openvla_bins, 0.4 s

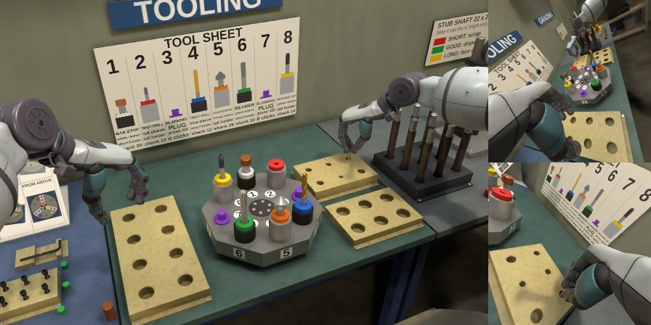R 325 -47 1243, 0 80 60, -78 -37 50, 0, tips 21 49 153, 34 67 155, 9 63 154. L -243 83 803, 3 82 58, -59 48 -65, 56, tips 21 -20 153, 34 -96 155, 9 -96 155. Base. Camera 766, -4 -82 -57

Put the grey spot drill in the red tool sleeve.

128 121 123 128 128 128 0 128 128 128 128 128 128 128 128 128 128 128 128 128 128 128 120 128 128 128 128 128 128 128 128 128 128 128 128
